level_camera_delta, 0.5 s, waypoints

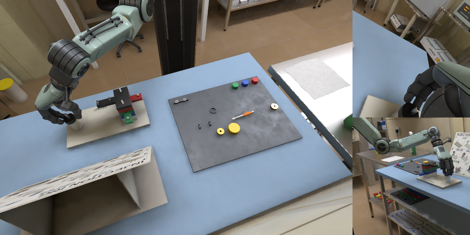R -387 517 331, 0 100 0, -100 0 1, 38, tips 11 29 147, 32 85 149, 8 86 149, -13 49 70. Base. Camera 600, -4 85 53, 100 4 0

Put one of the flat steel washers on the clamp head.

R499499501499422500505t507497501i499502501m500502500r500499508
